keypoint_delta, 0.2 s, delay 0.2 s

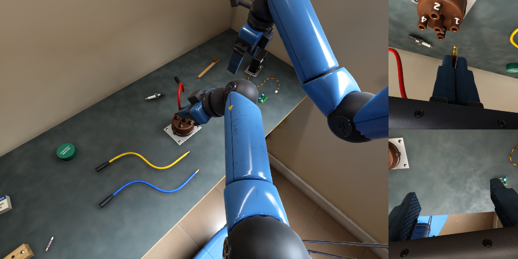R 177 429 534, -7 99 11, 63 -4 78, 94. L 8 531 401, -54 76 34, -54 0 -84, 6. Camera 676, 6 84 54, 100 -7 0

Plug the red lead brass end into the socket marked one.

R500500500 L500529479500475551500475536
